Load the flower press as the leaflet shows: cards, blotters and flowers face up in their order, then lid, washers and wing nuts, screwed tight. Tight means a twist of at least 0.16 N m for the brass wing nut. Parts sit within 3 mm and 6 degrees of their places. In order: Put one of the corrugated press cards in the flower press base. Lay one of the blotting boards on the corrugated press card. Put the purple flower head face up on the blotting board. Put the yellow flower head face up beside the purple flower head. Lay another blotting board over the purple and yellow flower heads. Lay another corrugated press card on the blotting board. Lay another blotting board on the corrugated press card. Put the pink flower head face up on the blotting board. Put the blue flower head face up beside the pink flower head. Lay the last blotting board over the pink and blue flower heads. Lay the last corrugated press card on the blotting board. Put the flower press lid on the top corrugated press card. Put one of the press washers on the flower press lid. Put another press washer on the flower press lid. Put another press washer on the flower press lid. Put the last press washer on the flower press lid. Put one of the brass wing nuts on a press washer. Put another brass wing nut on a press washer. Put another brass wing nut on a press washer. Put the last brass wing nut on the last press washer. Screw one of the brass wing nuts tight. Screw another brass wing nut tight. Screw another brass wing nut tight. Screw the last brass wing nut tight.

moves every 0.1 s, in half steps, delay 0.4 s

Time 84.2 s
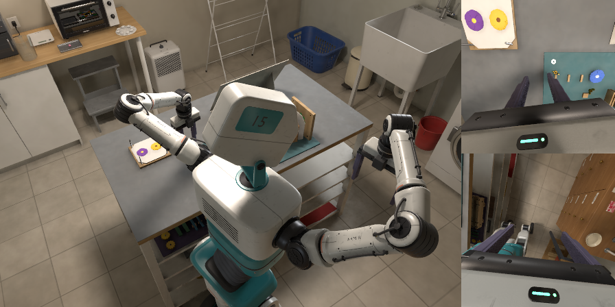C545 R611722432500600500566500425128e598669359 L446787557499600500578500562049e409687500

B500500492
B500500480
L502500500 B500500465
R502500498 L504500502 B500500452
B500500442
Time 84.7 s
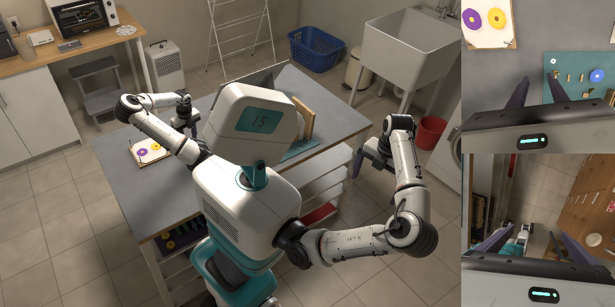C545 R610722431500600500566500425128e598669359 L446787557500600500578500562049e409688500

R500500498 B500500434
B500500429
B500500427
L502500500 B500500429
B500500434
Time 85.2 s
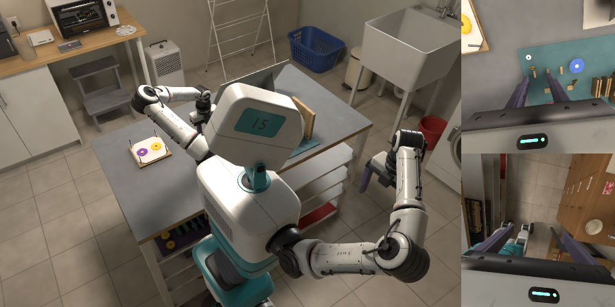C545 R611722413500600500552500415128e588669346 L470787565500600500588500548049e421688513

L500500500 B500500441
L498500500 B500500451
B500500464
L498500500 B500500478
R500500502 B500500491
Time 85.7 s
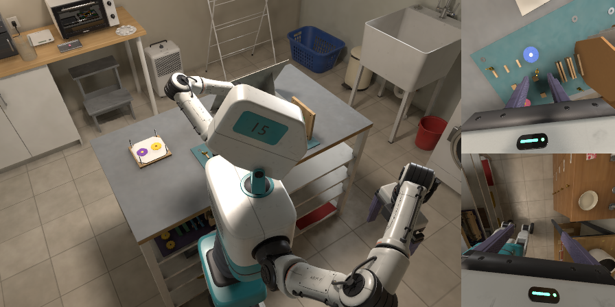C545 R605722384500600500528500404128e565669325 L510787568500600500597500523049e449688531

L496500500
R500500502
L500500500
hold
hold
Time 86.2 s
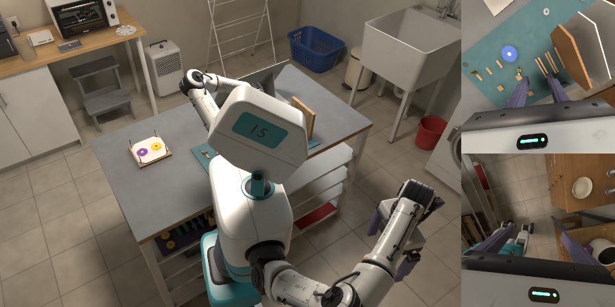C545 R601722374500600500519500402128e553669318 L524787566500600500599500514049e463688536

hold
L500472500
L504444502500498500480
L521428512504490502500
L544424524506482503474
L576438537508474505500
L595454548510468505500
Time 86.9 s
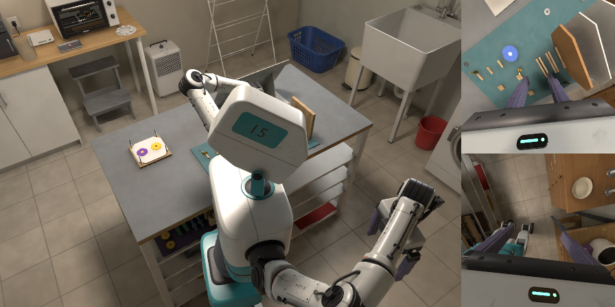C545 R601722375500600500519500402128e554669318 L523785566500600500599500514049e462687535

L601464549512466503500e596500546
L592468546512468501500e593498534
L563490531508476501500
L531510515506486499500
L511512507
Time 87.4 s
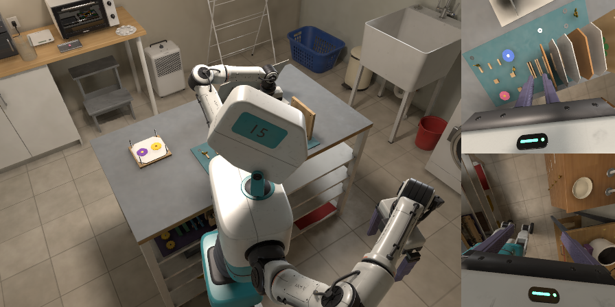C545 R601722375500600500519500402128e553669318 L538767574496600506595502532023e473685541

hold
hold
hold
hold
hold
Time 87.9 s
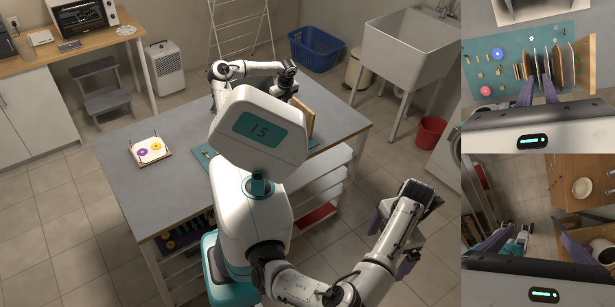C545 R601722375500600500519500402128e554669318 L552765581493599512587501550023e488685546

hold
L498522502
L497542506500498500500
L495550508
L495542507
L496528502
L498516502500500500476
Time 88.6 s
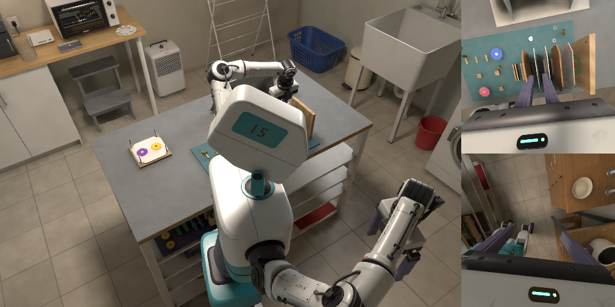C545 R601722374500600500519500402128e554669318 L552767581493599512587500549023e488685546

hold
hold
hold
hold
hold
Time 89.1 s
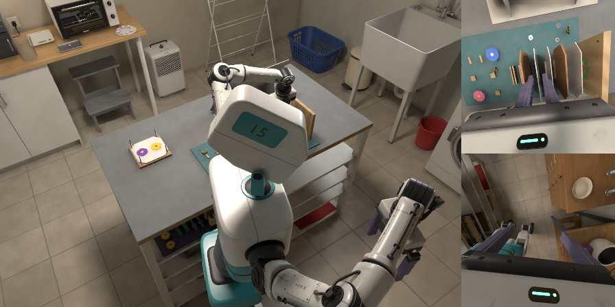C545 R601722375500600500519500402128e554669318 L551776582493599512587500550023e488689548

L500496500
L500472500
L500444500
L500412500
L500390498
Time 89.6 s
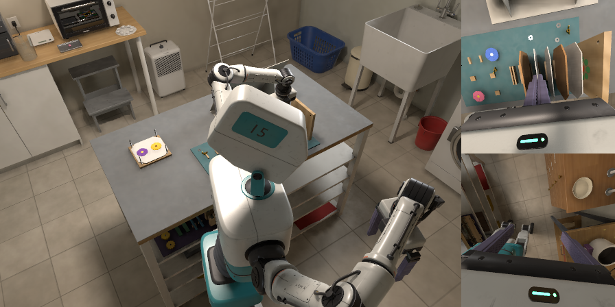C545 R601722375500600500519500402128e554669318 L551776583493599512586500550001e488689549

L500378500
L498378500
L492386499498500504500
L478404498497500508500
L438456499491500517500e497484484
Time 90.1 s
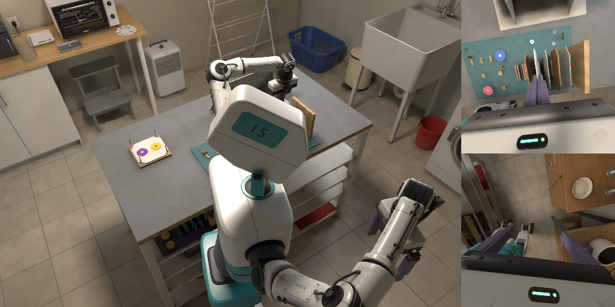C545 R601722375500600500519500402128e554669318 L551755583493599512587500550001e487684545

L396508499486500527500e475502494
L375534499485500531500e468510499
L373540499483500534500
L373538497483500534500e479496492
L373538497483500534500e485488487
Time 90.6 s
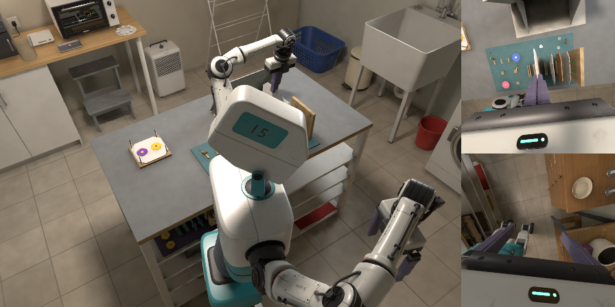C545 R602722374500600500519500402128e554669318 L542733582484599508586510550001e489676539

L371538497483500536500e485498493
L373540497483500534500e486508499
L375540497483500534500
L375538499483500532500e500500500
L377540499485500529500e508494499
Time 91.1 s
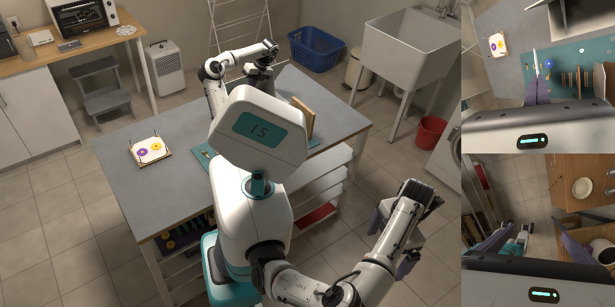C545 R601722374500600500519500402128e554669318 L507743581456590492578542546001e481676537

L377540499486500527500e505504506
L377542499486500525500
L380542501486500523500
L380542501488500521500
L382544500488500521500
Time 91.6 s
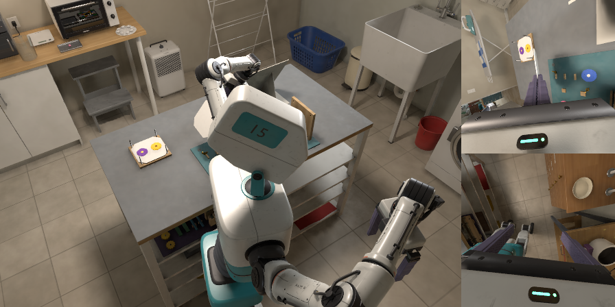C545 R601722375500600500519500402128e554669318 L474753581433572479562569537001e479677537

L382544500488500521500
L382546500488500521500
L384546500488500521500
L386546500488500521500
L390546502490500519500
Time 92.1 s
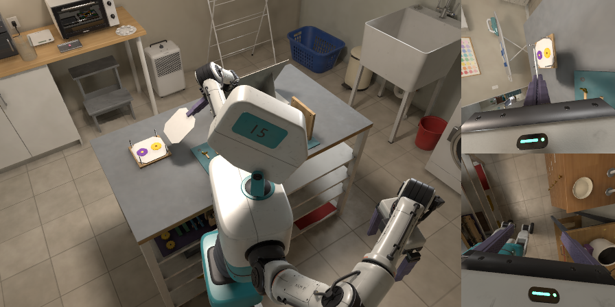C545 R601722375500600500519500402128e554669318 L442765580421553470546584528001e478683542

L400546501491502517500
L438544501493502511500
L476542502
L494528501500502502500
hold
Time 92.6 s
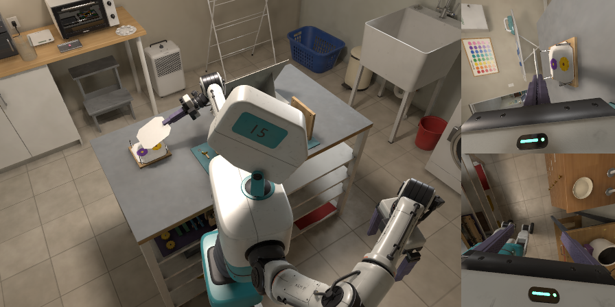C545 R601722375500600500519500402128e554669318 L411776580414535463530594518001e479699551

hold
hold
hold
hold
hold
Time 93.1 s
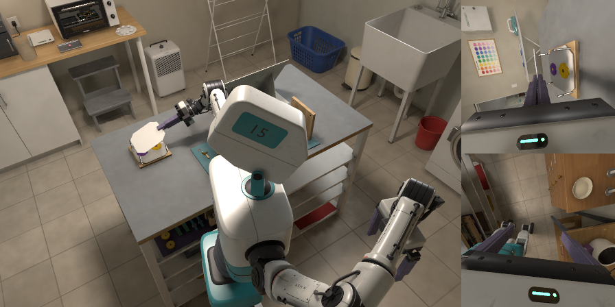C545 R601722375500600500519500402128e554669318 L405783580412530463526595516001e481710554

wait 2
L496520498
L490540497500502500500
L490548497
L492540497
L493534495
L496530496500500500540
L498518498500500500540
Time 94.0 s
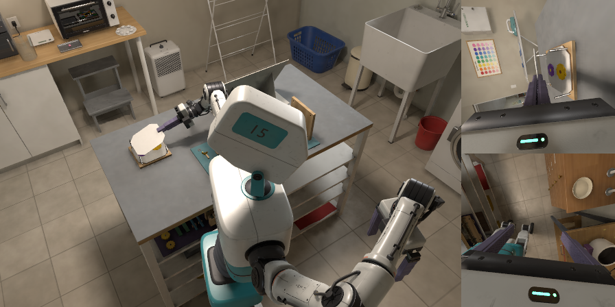C545 R601722375500600500519500402128e553669318 L404788580412530463526595516001e481713555

L498506500500500500540
L500500500502500500540
L500500500500500500540
L500500500500500498540
L500500500500500500523
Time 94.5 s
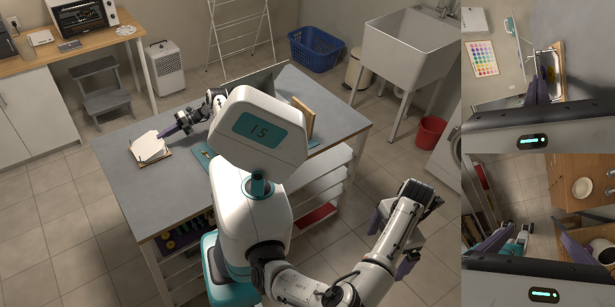C545 R601722375500600500519500402128e553669318 L403796579412530463526595516001e483721557

hold
hold
hold
hold
L513500507
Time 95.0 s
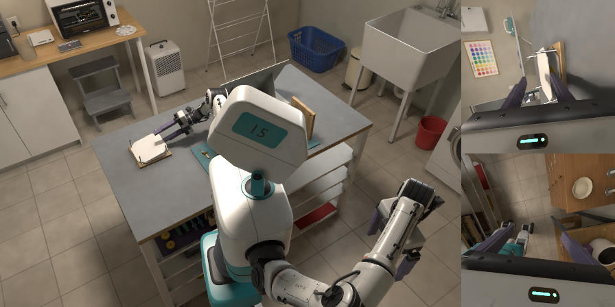C545 R601722375500600500519500402128e554669318 L403796579412531463527595516062e483721557

L523500514
L530498517
L527496516502500498500
L521484512505502490500
L513466509510502481500e472424482
L510444505519502470500e452382460
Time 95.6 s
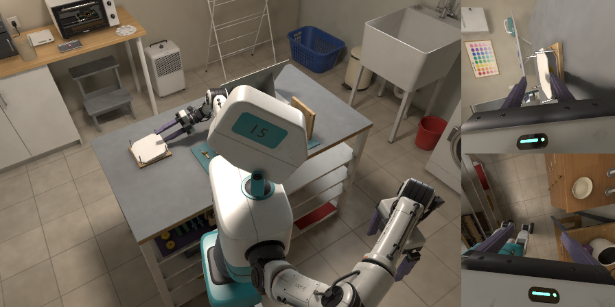C545 R601722375500600500519500402128e554669318 L405796580412531463526595516062e483721557

L516430503527502460487
L548432500526502456500
L586450496524502458472
L610470496521502464500
L620482495517500468481
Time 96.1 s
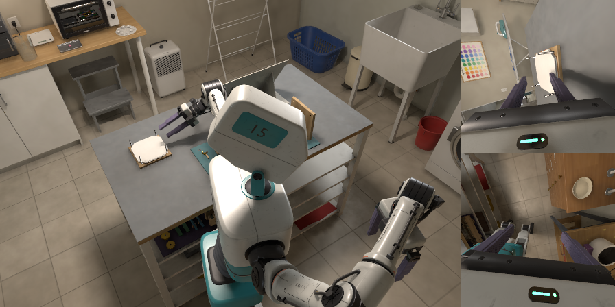C545 R601722375500600500519500402128e554669318 L411789584417545468539589523062e478706552

L624488493515500471500
L626488491514498473500
L626488491512498473500
L626488493512500473500
L626488493512500475500
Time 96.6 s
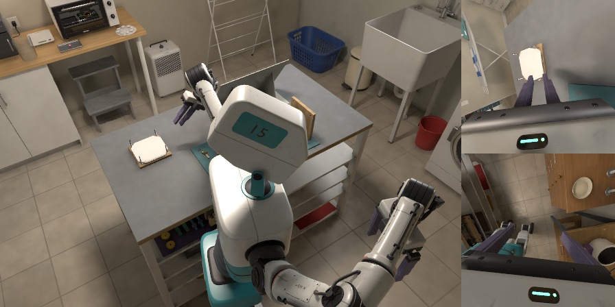C545 R601722375500600500519500402128e554669318 L434777583439577484568562539024e469679534

L626488491510498477500
L626488491508498477500e484510499
L624486491508500477500e459538512
L624486493508500479500e460552526
L624486493508500481500e491536531
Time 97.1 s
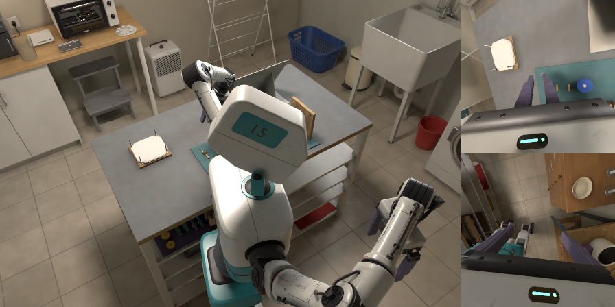C545 R601722375500600500519500402128e554669318 L467773581459591496580538545024e468672526

L624484491509500483500
L624484489507500483500
L622484491505500484500
L620484493505500486500
L618484492505500488500
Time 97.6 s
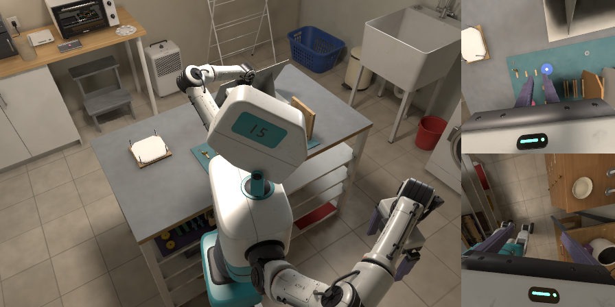C545 R601722375500600500519500402128e554669318 L501768579477597505586518548024e463679530

L608486490505500488500
L572502494503500490500
L534516499
L510514501
hold
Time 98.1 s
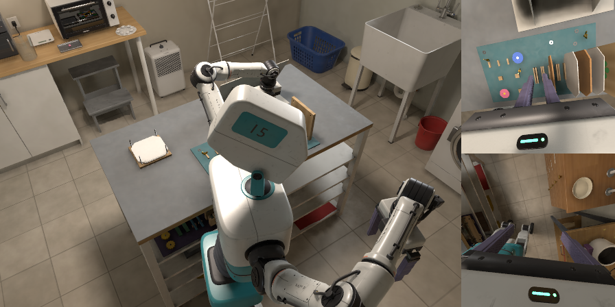C545 R601722375500600500519500402128e554669318 L534763577489599510587505549024e475681539

L500502500
hold
hold
L500500500
hold
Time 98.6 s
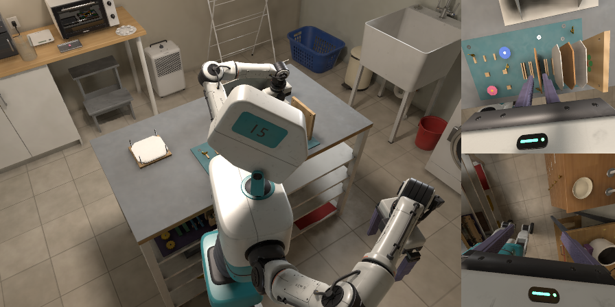C545 R601722375500600500519500402128e554669318 L544765576493599512587500549024e480683542

hold
L498522504502498500500
L497544508
L497550508500498500500
L497542506500498500500
L498528502
L498514502502500500476
L500506502
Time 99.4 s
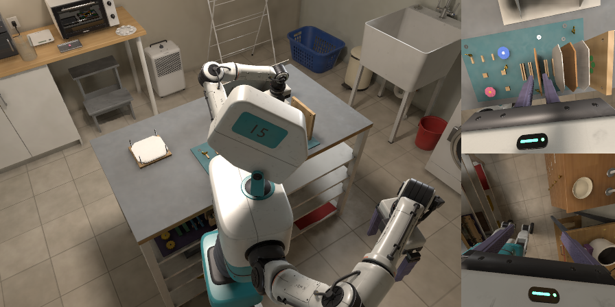C545 R601722374500600500519500402128e554669318 L544770577493599512587500550024e480684543

L500502500500500500500
hold
hold
hold
L500496500
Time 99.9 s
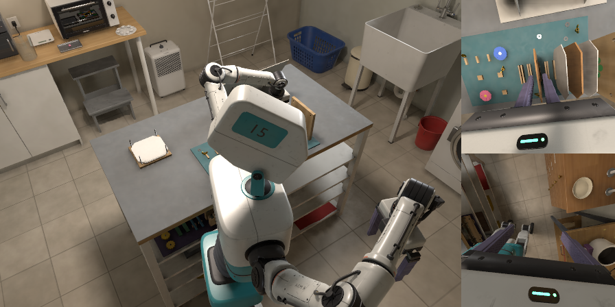C545 R601722375500600500519500402128e554669318 L543776578493599513586499550024e481686545

L500474500
L498448500e497480484
L478434500497500506500
L450438500493500515500
L414464500488500523500
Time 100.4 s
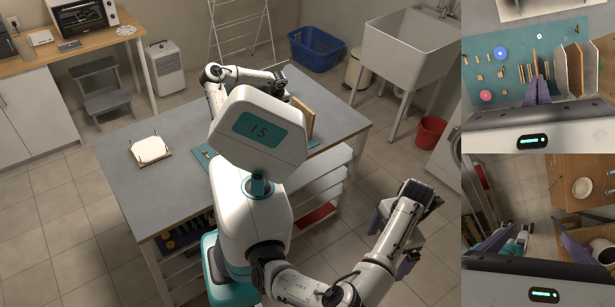C545 R601722375500600500519500402128e554669318 L543776578493599513586500550003e481686545

L386492500483500532500
L372504501481500536500
L372506501481498538500
L372508501483498538500
L372508501483500536500
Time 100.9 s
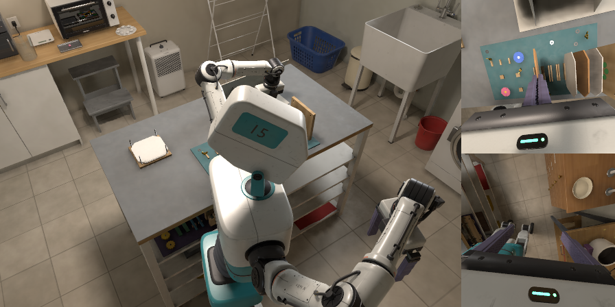C545 R601722375500600500519500402128e554669318 L529763578481598506586513550003e478681540

L372508501481500536500e506494499
L372510501481500536500
L374512503483500534500
L374514503483500532500
L376514503484500527500
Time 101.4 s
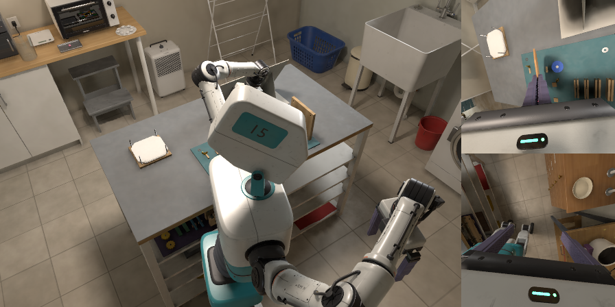C545 R601722375500600500519500402128e554669318 L495764578451586489575548545003e475680538

L378516503486500525500
L378520505486500525500
L378522505486500523500
L380522505488500523500
L380522505488500523500
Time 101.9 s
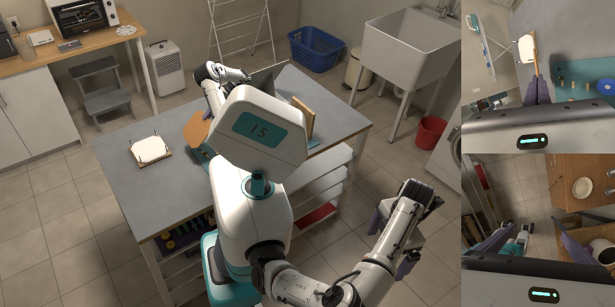C545 R601722375500600500519500402128e554669318 L461768578430567476558574535003e477681540

L382526506488500521500
L384528506488502521500
L390528506488502521500
L402530505490500519500
L438534505493502511500
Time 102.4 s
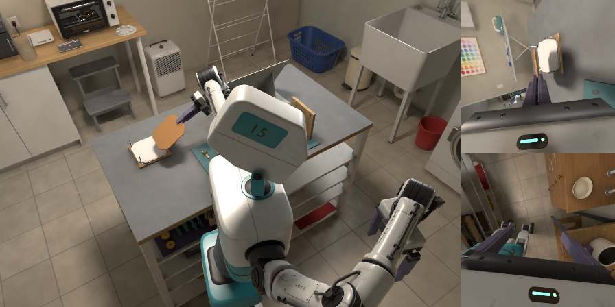C545 R601722375500600500519500402128e554669318 L428773579418547467540588525003e478689546

L476536504
L496524502500502502500
hold
hold
hold
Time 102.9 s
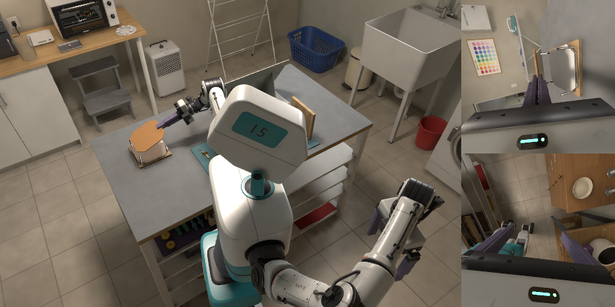C545 R601722375500600500519500402128e554669318 L405781580413531463527595516003e480707553

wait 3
L494518497
L490536495
L490542497
L492536497500502500500
L494530497
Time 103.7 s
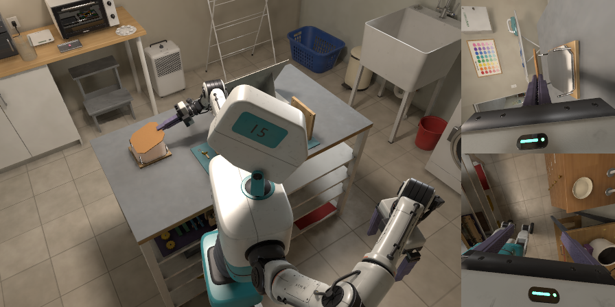C545 R601722375500600500519500402128e554669318 L405783580412531463526595516003e481709554

L494526497500500500540
L496518498500500500540
L498508498500500498540
L498502500502500498540
L498500500502500500540
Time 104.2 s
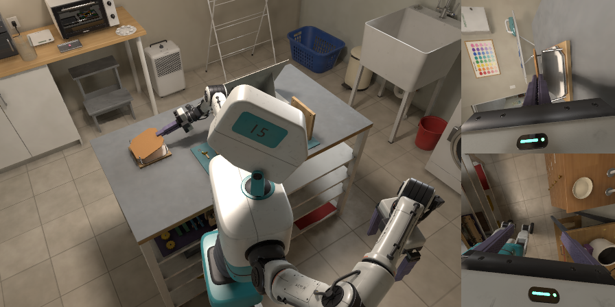C545 R601722375500600500519500402128e554669318 L403793579412530463526595516003e482717556

L500500500500500500528
hold
hold
hold
hold
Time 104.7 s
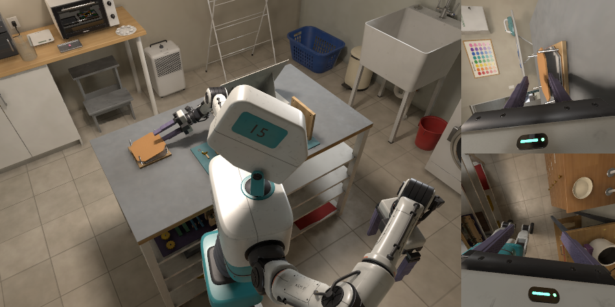C545 R601722375500600500519500402128e554669318 L402795578412531463526595517061e483720556

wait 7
L513498507
L525498514
L530500517
L528498518502500498500
L519484512505502492500
L513464507512502481500e468422481
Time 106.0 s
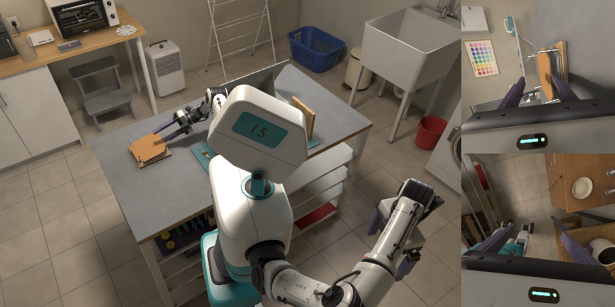C545 R601722375500600500519500402128e554669318 L403795579412531463527595516070e483720556

L512444505521502468500e450380456
L518430504526502458484
L553436503526502458500
L591454502523502460468
L615474502519502466500
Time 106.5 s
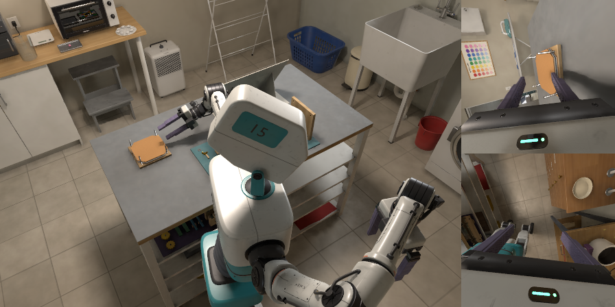C545 R601722375500600500519500402128e554669318 L409791583414539466533592520070e480712555

L623486503516500473460
L625490501514500475474
L627490501512500475500
L627490501512500475500
L627492501512498475500
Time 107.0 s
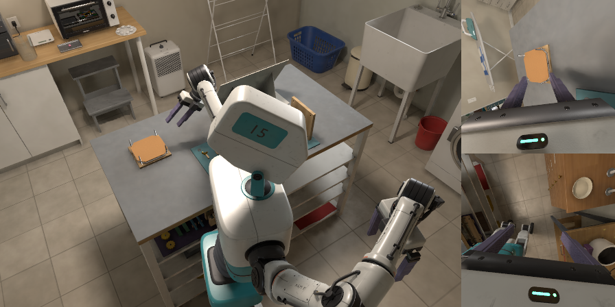C545 R601722375500600500519500402128e554669319 L427777584434573481564567537050e470682537

L627490501510498477500
L627490501510500479500
L627488501510500479500
L626488499508500479500
L626488499506500479500
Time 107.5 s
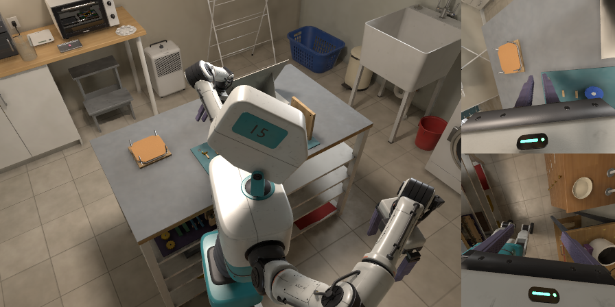C545 R601722375500600500519500402128e554669318 L461774585453588492577546545024e470675530

L625490501506500481500
L625488501509498483500
L624486499509498483500
L624486499507500483500
L625486501507500485500
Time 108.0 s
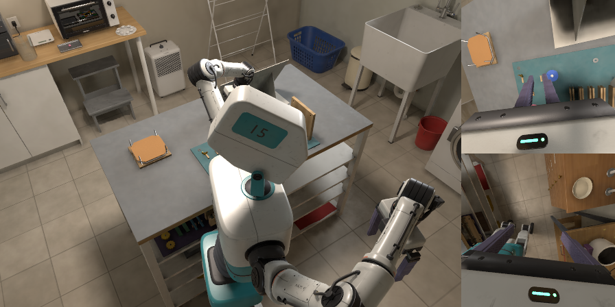C545 R601722375500600500519500402128e553669318 L496770585469595501584526547024e474673531

L625486501505500486500e554508523
L623486501505500486500e560506521
L618486500505500488500e562506517
L608490500505500490500e561508513
L574504501503502492500e543508510
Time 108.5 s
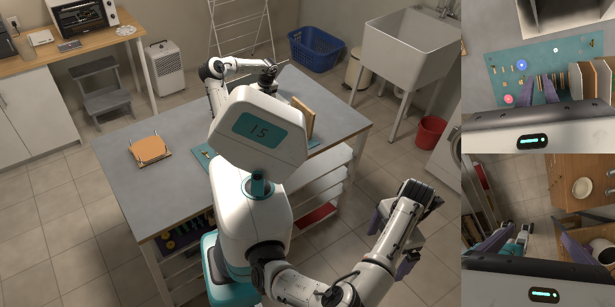C545 R601722375500600500519500402128e553669318 L529766585483598508586511549024e484675537

L536516503
L512514501502500496500
hold
hold
L498500502
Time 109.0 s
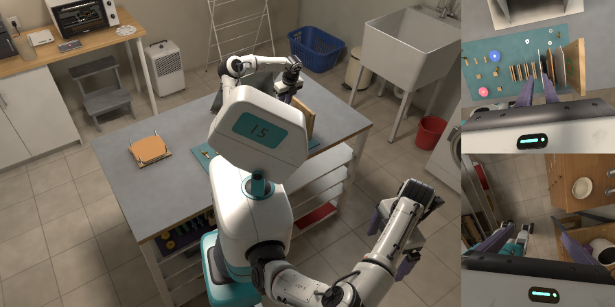C545 R602722375500600500519500402128e553669318 L558763585491599512587502549024e500677542

hold
hold
hold
hold
L503520494
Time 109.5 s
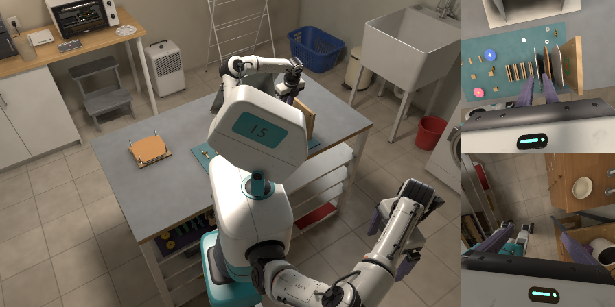C545 R601722375500600500519500402128e554669318 L560765585493599513587500549024e501677542

L507542491498498500500
L504548496
L500542502
L498530502
L498516502500502500476
